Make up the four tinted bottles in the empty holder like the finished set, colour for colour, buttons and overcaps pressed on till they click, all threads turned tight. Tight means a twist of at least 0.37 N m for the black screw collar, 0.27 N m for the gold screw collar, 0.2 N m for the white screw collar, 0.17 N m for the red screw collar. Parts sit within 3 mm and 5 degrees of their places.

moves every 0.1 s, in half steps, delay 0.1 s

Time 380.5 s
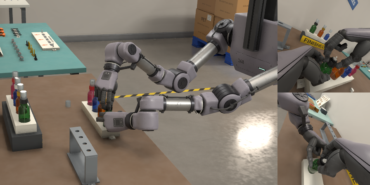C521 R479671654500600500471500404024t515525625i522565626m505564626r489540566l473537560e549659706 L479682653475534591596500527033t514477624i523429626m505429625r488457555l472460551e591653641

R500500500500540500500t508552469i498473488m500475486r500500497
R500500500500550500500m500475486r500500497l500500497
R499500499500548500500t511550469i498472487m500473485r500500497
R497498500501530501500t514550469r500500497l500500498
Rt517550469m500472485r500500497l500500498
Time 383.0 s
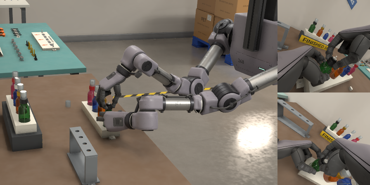C521 R479671654500600500406500467019t511529624i522561624m505564625r488543556l472540551e564662694 L479681653477534591597500524033t514475624i523428626m505427626r488457555l472460551e590652641

Rt499499500 Lt499500500
R500500500 Lt499500500i500499500m500499500
Rt501500500i500501500m500500499
Rt501499499i500502500m500502500 Lt500501500i500498500m500497500
Rt503494499i501507500m500506500r500499503l500499502 Lt501506499i501495499m500495499r500501503l500501502
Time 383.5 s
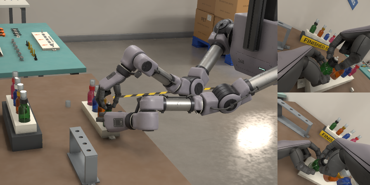C521 R479671654500600500405500468024t509526624i522563625m505567625r488543556l472540551e564662694 L479682653475534591596500526038t513479624i523425626m505425627r488457555l472460551e591653641

Rt505492500i501512500m500510500r500499505l500499504 Lt501510500i501492499m500493499r500501505l501502505
Rt504496501i501509501m500507500r500499506l500499504 Lt501510500i501492499m500491499r500500506l501502506
Ri500503501m500501500r500499506l500499505 Lt501509501i501492500m500491500r500501506l500501505
Rt501502500i500498500m500497500r500499505l500499504 Lt501505501i500496500m500495500r500501505l500500504
Rl500499503 Li500499500m500499500r500501504
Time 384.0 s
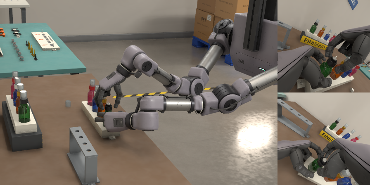C521 R479671654501600500405500468040t514520625i523574626m505575625r489541562l473539556e564662694 L479682653475534591596500527060t515490624i524415625m505414626r488458562l473462557e591653641

Ri500499500r500499502l500499502 Li500501500m500502500r500501502
Li500501500
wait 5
R500498500 L501500499
R500490500 L503496491
R499476501t501501500i500498500m500498500 L506490479
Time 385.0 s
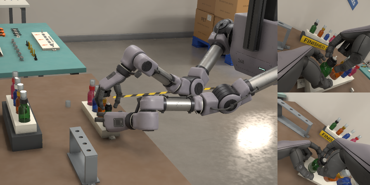C521 R479671654501600500405501468036t514521624i523572626m505573625r489540566l473537559e564662694 L479681653475534591596500527063t515492625i524414625m505414626r489460566l473462559e591653641

R500460506500504500500i500499500m500499500 L513480463
R499448513500508500500t501513498i499493499m500494498r500500499l500500499 L522474450
R500448527500518500500t500501500i500498500m500498500r500501500l500500501 L542468446
R499454540500526500500t500502500i500497500m500498500r500501500l500500501 L559466448
R499462551500532500500t500496501i500502500m500501501r500500501 L576462450
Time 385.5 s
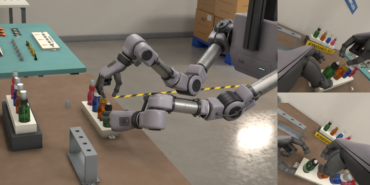C521 R478659658500600500402500478026t515527624i522568625m505569625r489540566l473537560e561658693 L487675641475535590596500527063t515492625i524414625m505414626r489460566l473462559e595659638

R498466555501536501500 L585460453
R498466558503538500500 L589460451
R498468558501538499500 L590460450
R497474557500538500500l500500499 L589458451
R497478557500538500500 L587458453
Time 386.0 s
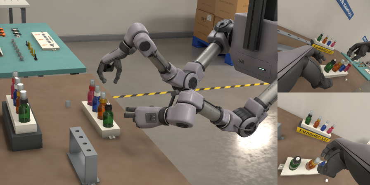C521 R478650674500600500401500512029t515525624i522569625m505569625r489540566l473537560e557656694 L510664627474535590596500528063t515492625i524414625m505414626r489460566l473462559e609674635

R498484558501538499500 L589458451
R498494558501536499500 L589460451
R498512558501536501500 L590460450
R498534558501538501500 L590458450
R499556554501536499500 L589458451
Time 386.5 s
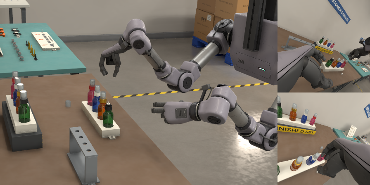C521 R477649690500600500411500546030t515525624i522569625m505569625r489540566l473537559e553656699 L534653614474535590596500527063t515492625i524414625m505414626r489460566l473462559e626680620

R498574552501534499500 L589458449
R498588550500532500500 L587460450
R499598545500530500500 L587462453
R499600540500526500500 L576466459
R498594534501522501500 L557474468
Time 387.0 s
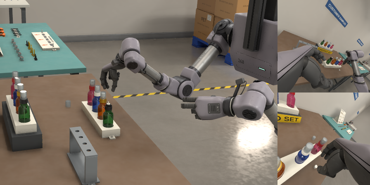C521 R477672704500600499430501571030t515524624i522569625m505569625r489540566l473537559e555668710 L559642602475535590596500527063t515492625i524414625m505414626r489460566l473462559e654674595

R498588531503520500500 L532484480
R500576524500516500500 L514494491
R499552516500510500500
R499532510500506500500 L500500500
R499516504
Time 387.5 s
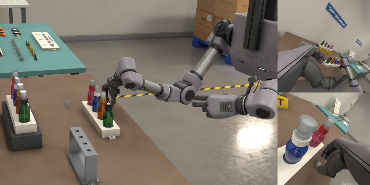C521 R476692710500600500441500581030t515524624i522569625m505569625r489540566l473537559e560676717 L565639598475534591596500527063t515492625i524414625m505414626r489460566l473462559e667666587

R499504501
R500500500
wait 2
R499508499
R499516499t500502500i500499500m500498500
R500520500t500505500i500496500m500495500
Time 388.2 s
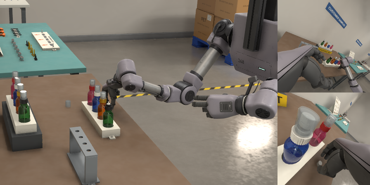C521 R476694710500600500442500581030t515524624i522569625m505569625r489540566l473537559e560677718 L565639598475534591596500527063t515492625i524414625m505414626r489460566l473462559e667666587

R501518499m500495500
R500512500t500504500i500496500m500495500
Rt500504500i500496500m500495500
Rt500504500i500496500m500495500
Rt500504500i500496500m500495500
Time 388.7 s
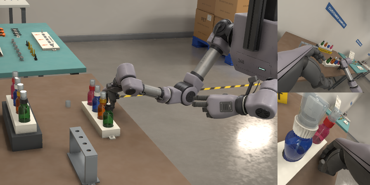C521 R476697710500600500442500581018t515530624i522564625m505562625r489540566l473537559e561678719 L565639598475534591596500527063t515492625i524414625m505414626r489460566l473462559e667666587

Rt500504500i500496500m500495500
Rt499500500i500496500m500497500
Ri500495500m500500499
Ri500495500
R500492500t500504499i500499500m500497499
